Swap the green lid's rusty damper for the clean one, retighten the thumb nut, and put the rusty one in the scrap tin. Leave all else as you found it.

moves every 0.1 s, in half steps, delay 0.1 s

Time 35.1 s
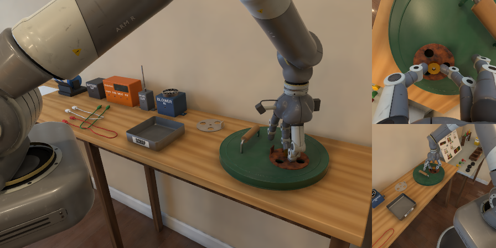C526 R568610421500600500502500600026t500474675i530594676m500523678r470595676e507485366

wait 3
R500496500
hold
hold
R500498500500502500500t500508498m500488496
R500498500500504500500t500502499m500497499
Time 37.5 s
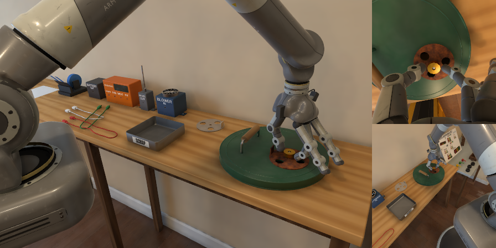C526 R568610421500600500537500407036t500469676i530624657m500528678r470625657e495482388

R501500498501614498500
R500500500500614500500
R499500502500614500500
R500500500500614500500
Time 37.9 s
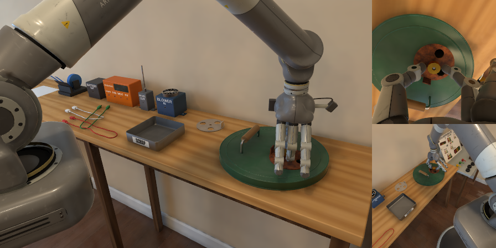C526 R568610421500600500451500413036t500469676i530624657m500528678r470625657e491484396

R500500500500614500500
R500500500498614499500
R500500500498600499500e482516530
R500500500500556500500
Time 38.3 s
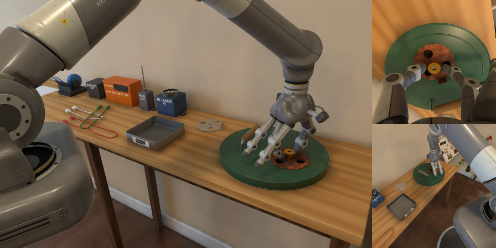C526 R568610421500600500402500479036t500469676i530624657m500528678r470625657e486487404

R501500498500516500500
hold
hold
hold
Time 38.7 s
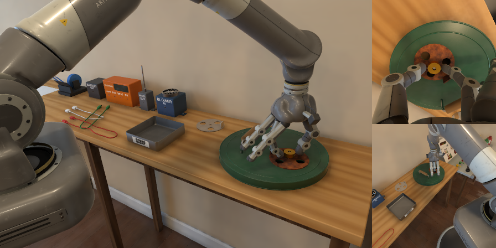C526 R568610421500600500401500486036t500469676i530624657m500528678r470625657e486488405

hold
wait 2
R500500500500498500500t500505500m500495500
R500502500500496500500
R500500500500494500500m500495500
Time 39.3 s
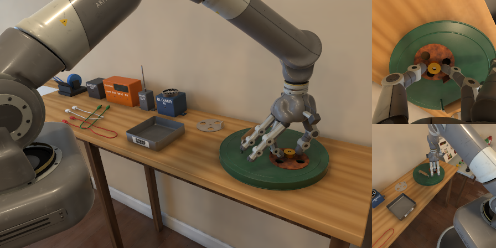C526 R568610421500600500401500484031t500472676i530624657m500526678r470625657e486488405

R500500500500494500500t500505500m500501500
R501500498500494500500t500502500m500496499
R500500500500486500500t500506498i500495504m500488496r500497502
R498500499500446500500t500510496i500493506m500480493r500493506
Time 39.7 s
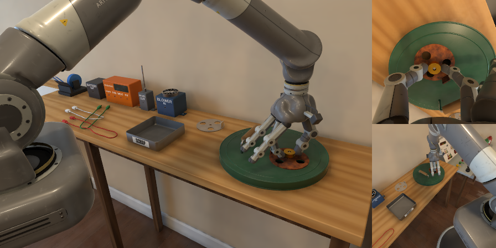C526 R568610420500600500403500477028t500474676i530623658m500525678r470624658e486487404

R498500499500404500500t500511496i500492506m500480493r500493506
R501500498500388500500t500512496i500492506m500481493r500492506
R500498500499384502500i500492506r500492506
R500500500499384502500i500492505r500492506
